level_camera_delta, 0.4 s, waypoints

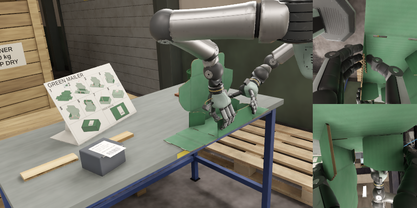R 345 483 1283, -66 47 -59, 66 -1 -75, 126, tips 0 -92 133, 23 83 141, 0 85 140, -23 83 141. L 234 486 1094, 16 98 8, -64 4 77, 5, tips 0 11 142, 23 -13 145, 0 -12 145, -23 -12 145. Base. Camera 541, -3 33 94, 100 8 0

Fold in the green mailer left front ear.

R500502498500500500499t500512507i500491504m500496502r500488505 L500502502498499499502t500501499i500498499m500498499r500497499 B500500500
